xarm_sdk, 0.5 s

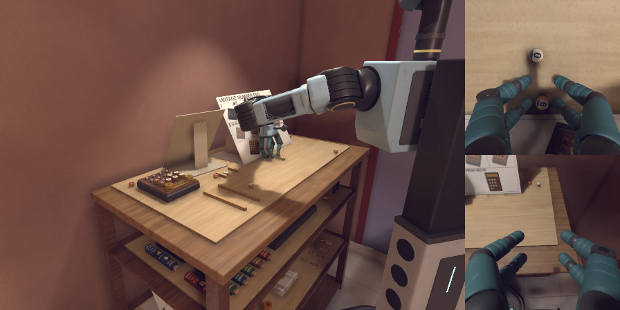R 481 -192 149, 65 46 -61, 58 -82 0, 49, tips 19 -32 131, 19 32 131, -19 32 131, -19 -32 131. L 483 256 29, -16 -12 -98, -61 79 0, 30, tips 19 23 131, 19 -23 131, -19 -23 131, -19 23 131. Base. Camera -587 682 418, 92 -21 -33, -23 -97 0
right.set_servo_cartesian([481.3, -192.3, 149.3, 179.7, -52.6, 35.5])
right.set_gripper_position(369)
right.move_thumb(18.6, -32.4, 130.7)
right.move_index(18.6, 32.3, 131.3)
right.move_middle(-18.6, 31.8, 131.1)
right.move_ring(-18.6, -31.5, 130.7)
left.set_servo_cartesian([482.8, 256.3, 28.7, -180.0, -11.6, -142.5])
left.set_gripper_position(226)
left.move_thumb(18.6, 23.2, 130.9)
left.move_index(18.6, -22.7, 131.2)
left.move_middle(-18.6, -23.0, 131.2)
left.move_ring(-18.6, 23.0, 131.2)
base.move(0.0, 0.0, 0.0)

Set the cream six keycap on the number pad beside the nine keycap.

right.set_servo_cartesian([481.0, -192.3, 149.5, 179.7, -52.6, 35.5])
right.set_gripper_position(366)
right.move_index(18.6, 32.4, 131.2)
right.move_middle(-18.6, 31.9, 131.0)
right.move_ring(-18.6, -32.3, 130.7)
left.set_servo_cartesian([482.9, 256.1, 29.5, -180.0, -11.6, -143.1])
left.set_gripper_position(140)
left.move_thumb(18.6, 16.5, 130.9)
left.move_index(18.6, -16.1, 131.2)
left.move_middle(-18.6, -16.2, 131.2)
left.move_ring(-18.6, 16.3, 131.2)
base.move(-0.1, 0.0, 0.0)
